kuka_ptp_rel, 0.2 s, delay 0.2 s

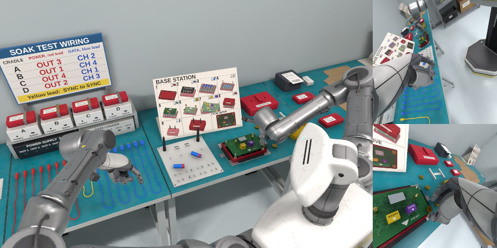R joints 90 78 -107 138 60 -93 149, 525 -357 76, 0 1 -100, 40 -92 0, 31, tips 15 27 134, 26 74 136, 7 75 135, -11 43 71. L joints 114 91 -103 117 134 -63 -49, 513 322 230, 0 14 -99, -6 99 14, 0, tips 27 -85 102, 31 -119 131, 6 -44 70, -11 -41 63. Torso joints 625. Base. Camera -113 455 998, 65 -40 -65, -54 -84 -1

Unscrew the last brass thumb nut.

R: PTP_REL {A1 -0.56, A2 -0.20, A3 -0.13, A4 -0.30, A5 -0.58, A6 0.24, A7 0.11}
R: GRIP(31.2)
